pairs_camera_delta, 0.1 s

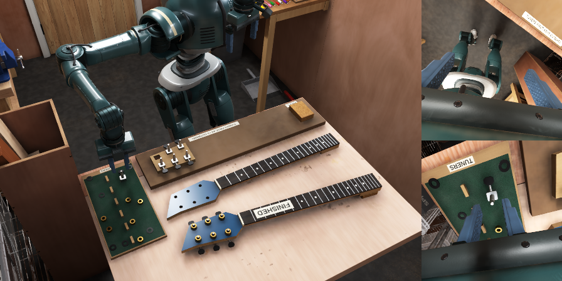R -285 82 1310, -1 70 72, 93 -26 26, 32. L 106 -339 1429, 0 70 72, -71 51 -49, 110. Base. Camera 2036, 0 -70 -72

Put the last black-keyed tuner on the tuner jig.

R: position x=+1 y=+5 z=+5 rotation rx=+0.0 ry=+0.3 rz=+0.4 | L: position x=+0 y=+0 z=+0 | base forward=+0 left=+0 turn_left=+0.0
